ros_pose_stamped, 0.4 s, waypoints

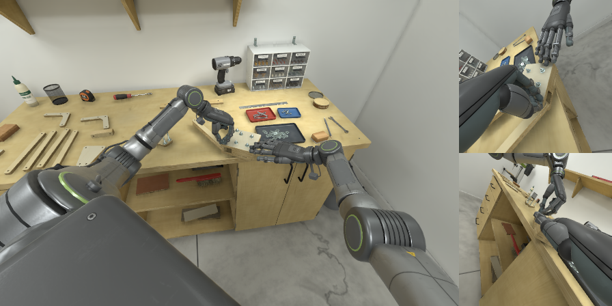R 681 244 910, -3 39 -92, -10 92 39, 27, tips 66 123 89, 30 164 123, 5 172 131, -20 166 123, -47 145 104. L 640 466 977, 0 1 -100, -82 57 1, 0, tips 19 -46 148, 28 -63 148, 7 -65 148, -11 -48 70, -25 -47 63. Camera 121 52 1545, 58 42 -70, 59 -81 0
right_pose: {position: {x: 0.6815, y: 0.2436, z: 0.9103}, orientation: {x: 0.050, y: -0.979, z: -0.198, w: 0.007}}
right_gripper: {position: 0.0272}
right_thumb: {thumb_x: 0.0664, thumb_y: 0.1231, thumb_z: 0.0890}
right_index: {index_x: 0.0300, index_y: 0.1642, index_z: 0.1232}
right_middle: {middle_x: 0.0047, middle_y: 0.1720, middle_z: 0.1309}
right_ring: {ring_x: -0.0198, ring_y: 0.1659, ring_z: 0.1229}
right_little: {little_x: -0.0471, little_y: 0.1447, little_z: 0.1037}
left_pose: {position: {x: 0.6399, y: 0.4657, z: 0.9765}, orientation: {x: -0.462, y: 0.887, z: 0.005, w: 0.001}}
left_gripper: {position: 0.0001}
left_thumb: {thumb_x: 0.0189, thumb_y: -0.0462, thumb_z: 0.1478}
left_index: {index_x: 0.0281, index_y: -0.0634, index_z: 0.1484}
left_middle: {middle_x: 0.0067, middle_y: -0.0646, middle_z: 0.1482}
left_ring: {ring_x: -0.0113, ring_y: -0.0483, ring_z: 0.0703}
left_little: {little_x: -0.0252, little_y: -0.0474, little_z: 0.0634}

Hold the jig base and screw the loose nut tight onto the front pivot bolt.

right_pose: {position: {x: 0.6802, y: 0.2424, z: 0.9065}, orientation: {x: 0.050, y: -0.981, z: -0.186, w: 0.009}}
right_gripper: {position: 0.0122}
right_index: {index_x: 0.0303, index_y: 0.1650, index_z: 0.1223}
right_middle: {middle_x: 0.0057, middle_y: 0.1611, middle_z: 0.1389}
right_ring: {ring_x: -0.0195, ring_y: 0.1656, ring_z: 0.1229}
right_little: {little_x: -0.0465, little_y: 0.1441, little_z: 0.1040}
left_pose: {position: {x: 0.6415, y: 0.4669, z: 0.9765}, orientation: {x: -0.125, y: 0.992, z: 0.002, w: -0.003}}
left_gripper: {position: 0.0000}
left_thumb: {thumb_x: 0.0189, thumb_y: -0.0592, thumb_z: 0.1433}
left_index: {index_x: 0.0269, index_y: -0.0588, index_z: 0.1466}
left_middle: {middle_x: 0.0068, middle_y: -0.0610, middle_z: 0.1468}
left_ring: {ring_x: -0.0123, ring_y: -0.0493, ring_z: 0.0673}
left_little: {little_x: -0.0247, little_y: -0.0476, little_z: 0.0622}
